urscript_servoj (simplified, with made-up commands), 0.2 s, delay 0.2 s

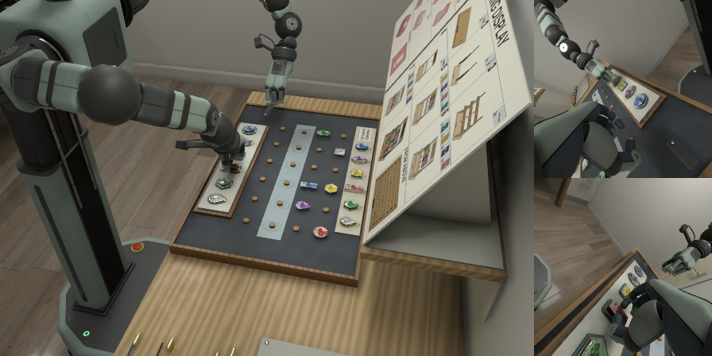R joints 109 28 46 112 15 -9 -98, 403 -28 44, 1 0 -100, -2 100 0, 5, tips 15 27 90, 15 52 91, 5 38 55, -8 35 49. L joints 121 46 35 101 22 -36 -119, 454 202 81, 0 0 -100, 5 100 0, 12, tips 15 -22 91, 14 -57 92, 5 -37 62, -8 -34 55. Torso joints 763. Base. Camera 737 -904 805, -20 73 -65, 97 25 -3
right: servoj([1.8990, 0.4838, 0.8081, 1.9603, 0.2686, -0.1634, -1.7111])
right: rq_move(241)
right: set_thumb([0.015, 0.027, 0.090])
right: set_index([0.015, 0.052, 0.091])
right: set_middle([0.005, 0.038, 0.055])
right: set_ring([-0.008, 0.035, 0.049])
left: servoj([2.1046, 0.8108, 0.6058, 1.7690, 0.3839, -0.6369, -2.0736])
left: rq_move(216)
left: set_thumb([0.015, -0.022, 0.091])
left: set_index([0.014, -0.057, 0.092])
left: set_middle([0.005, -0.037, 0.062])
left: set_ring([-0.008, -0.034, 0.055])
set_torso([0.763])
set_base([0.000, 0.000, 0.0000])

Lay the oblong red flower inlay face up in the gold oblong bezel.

right: servoj([1.8873, 0.4577, 0.7952, 1.9108, 0.2570, -0.2339, -1.7763])
right: rq_move(255)
right: set_thumb([0.015, 0.031, 0.089])
right: set_index([0.016, 0.048, 0.090])
right: set_ring([-0.008, 0.034, 0.049])
left: rq_move(215)
set_base([0.000, 0.000, -0.0001])
